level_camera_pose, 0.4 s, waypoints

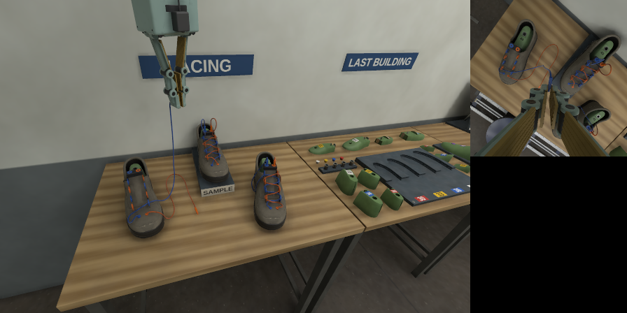R -154 209 583, 0 100 4, 68 -3 73, 5. Camera 585, 2 56 83, 100 -3 0
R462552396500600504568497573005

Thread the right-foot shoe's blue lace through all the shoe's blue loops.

R462585383500600502585499553000
